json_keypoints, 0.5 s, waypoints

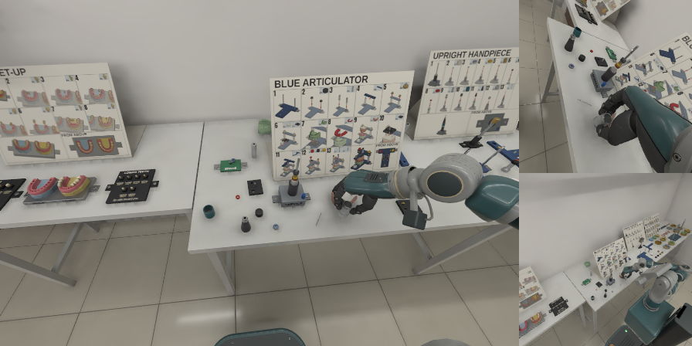R 389 -262 60, 4 3 -100, 69 72 5, 17, tips 14 30 124, 23 61 125, 6 62 125, -10 43 55, -22 42 51. Base. Head -6 49. Camera 129 -12 517, 66 -6 -75, -10 -100 0
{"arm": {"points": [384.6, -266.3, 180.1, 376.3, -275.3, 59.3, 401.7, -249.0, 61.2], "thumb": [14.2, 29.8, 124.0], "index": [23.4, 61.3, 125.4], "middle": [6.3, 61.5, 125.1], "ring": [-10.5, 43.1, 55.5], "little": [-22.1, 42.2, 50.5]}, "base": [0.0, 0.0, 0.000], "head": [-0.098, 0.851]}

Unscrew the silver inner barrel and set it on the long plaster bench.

{"arm": {"points": [384.3, -266.7, 157.6, 381.1, -270.5, 37.2, 396.4, -254.7, 38.3], "thumb": [14.2, 40.5, 121.1], "index": [23.4, 58.2, 124.2], "middle": [5.7, 53.3, 121.8], "ring": [-10.7, 43.4, 55.4], "little": [-21.3, 41.2, 51.3]}, "base": [0.0, 0.1, 0.001], "head": [-0.084, 0.853]}
